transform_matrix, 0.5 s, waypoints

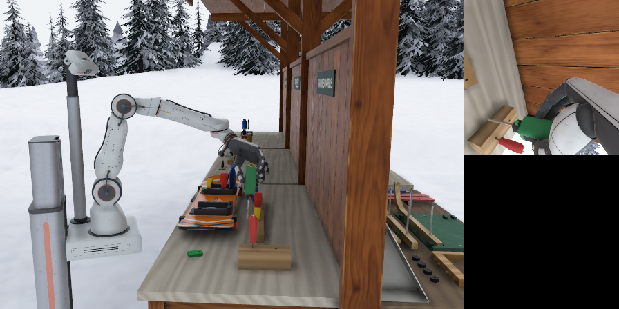R 612 -229 286, -24 -71 -67, 96 -26 -6, 36, tips 13 36 176, 30 92 178, 6 94 178, -17 95 173, -39 94 155. Base. Camera 46 -1780 677, 30 94 -17, 95 -30 0
matrix: 0.131 0.963 -0.237 0.612 0.658 -0.263 -0.706 -0.229 -0.742 -0.064 -0.668 0.286; gripper: 0.036; thumb: 0.013 0.036 0.176; index: 0.030 0.092 0.178; middle: 0.006 0.094 0.178; ring: -0.017 0.095 0.173; little: -0.039 0.094 0.155
base: 0.000 0.000 0.000

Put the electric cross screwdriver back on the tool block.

matrix: 0.187 0.939 -0.288 0.646 0.643 -0.339 -0.687 -0.369 -0.743 -0.056 -0.667 0.264; gripper: 0.021; thumb: 0.012 0.066 0.167; index: 0.029 0.076 0.173; middle: 0.006 0.085 0.175; ring: -0.017 0.089 0.172; little: -0.038 0.093 0.155
